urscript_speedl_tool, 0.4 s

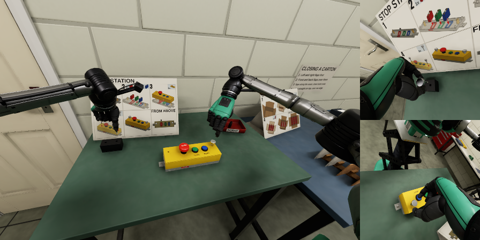R 175 287 385, 0 100 0, -58 0 -82, 16, tips 15 25 125, 15 68 125, 6 43 74, -10 40 66, -21 39 60. L -246 292 398, 0 100 0, 62 0 -79, 4, tips 14 -32 124, 17 -59 125, 6 -44 66, -10 -40 59, -21 -40 53. Base. Camera 1298, 3 53 85, 100 -5 0

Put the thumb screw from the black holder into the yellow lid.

speedl(in_tool([-0.023, 0.026, 0.090, 0.00, 0.00, 0.00]), a=5) # right
rq_move(214) # right
set_thumb([0.000, 0.000, 0.000]) # right
set_index([0.000, 0.000, 0.000]) # right
set_middle([0.000, 0.000, 0.000]) # right
set_ring([0.000, 0.000, 0.000]) # right
set_little([0.000, 0.000, 0.000]) # right
speedl(in_tool([0.122, 0.171, -0.030, 0.00, -0.02, -0.10]), a=5) # left
rq_move(255) # left
set_thumb([-0.002, 0.027, 0.011]) # left
set_index([-0.007, -0.027, 0.012]) # left
set_middle([0.000, -0.003, -0.008]) # left
set_ring([-0.001, -0.002, -0.002]) # left
set_little([-0.001, -0.004, -0.005]) # left
set_base([0.000, 0.000, 0.000])
